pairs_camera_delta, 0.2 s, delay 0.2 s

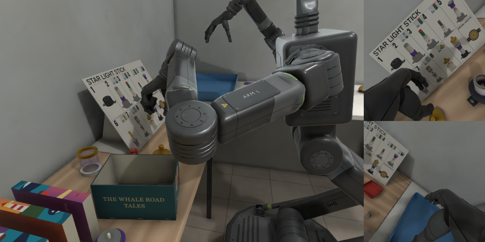R 185 -409 1146, 4 92 39, -96 -8 28, 96, tips 15 -12 123, 21 106 124, 4 106 125, -13 107 122, -28 104 102. L -82 -33 783, 4 91 41, 90 14 -40, 40, tips 15 -19 124, 24 -74 126, 6 -74 125, -10 -40 66, -22 -40 59. Base. Camera 415, -3 -92 -39

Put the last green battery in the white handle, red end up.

R: position x=+0 y=+0 z=+0 rotation rx=+0.1 ry=+0.0 rz=+0.0 | L: position x=-44 y=+38 z=-46 rotation rx=-1.4 ry=-15.0 rz=-6.5 grip=-1 thumb thumb_x=+0 thumb_y=+0 thumb_z=+0 index index_x=+0 index_y=+0 index_z=+0 middle middle_x=+0 middle_y=+0 middle_z=+1 ring ring_x=+0 ring_y=+0 ring_z=+0 little little_x=+0 little_y=+0 little_z=+0 | base forward=+0 left=+0 turn_left=+0.0
